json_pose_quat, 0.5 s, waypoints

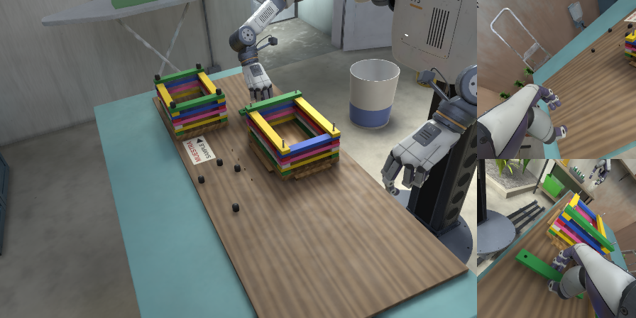R 439 -338 42, 0 0 -100, 9 100 0, 20, tips 15 29 124, 24 64 125, 6 64 125, -10 40 65, -21 39 59. L 481 299 188, 0 0 -100, -99 11 0, 40, tips 15 -19 124, 24 -74 125, 6 -74 126, -10 -40 66, -21 -39 59. Base. Camera 999 694 756, -31 -72 -63, -88 46 -10
{"right": {"position": [0.439, -0.338, 0.042], "rotation": [0.001, -0.045, -0.999, 0.000], "gripper": 0.020, "thumb": [0.015, 0.029, 0.124], "index": [0.024, 0.064, 0.125], "middle": [0.006, 0.064, 0.125], "ring": [-0.010, 0.040, 0.065], "little": [-0.021, 0.039, 0.059]}, "left": {"position": [0.481, 0.299, 0.188], "rotation": [0.000, -0.667, 0.745, 0.000], "gripper": 0.040, "thumb": [0.015, -0.019, 0.124], "index": [0.024, -0.074, 0.125], "middle": [0.006, -0.074, 0.126], "ring": [-0.010, -0.040, 0.066], "little": [-0.021, -0.039, 0.059]}, "base": [0.000, 0.000, 0.000]}

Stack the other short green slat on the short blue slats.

{"right": {"position": [0.446, -0.292, 0.149], "gripper": 0.004, "thumb": [0.017, 0.048, 0.118], "index": [0.023, 0.054, 0.122], "middle": [0.006, 0.055, 0.122], "ring": [-0.010, 0.040, 0.059], "little": [-0.020, 0.039, 0.055]}, "left": {"position": [0.480, 0.299, 0.188], "middle": [0.006, -0.075, 0.126]}}
